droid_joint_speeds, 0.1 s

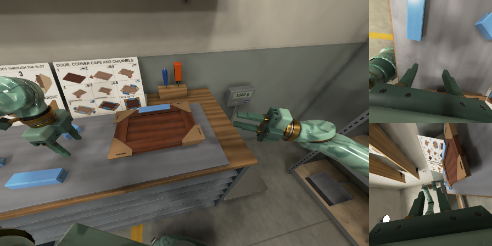R joints 63 57 -66 106 -30 46 -13, 478 -96 217, 9 100 0, -1 0 -100, 30. L joints 107 100 -98 123 126 -112 -14, 325 467 125, 0 0 -100, 96 28 0, 61. Torso joints 306. Base. Head 12 45. Camera 158 18 494, 69 15 -71, 21 -98 0

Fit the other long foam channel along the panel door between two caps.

[0.00, 0.01, 0.00, 0.02, 0.00, -0.02, 0.01, 0.73, 0.00, 0.02, 0.00, 0.01, 0.00, 0.00, -0.01, 0.44, 0.000, -0.127, 0.145, 0.11, 0.00, 0.00]
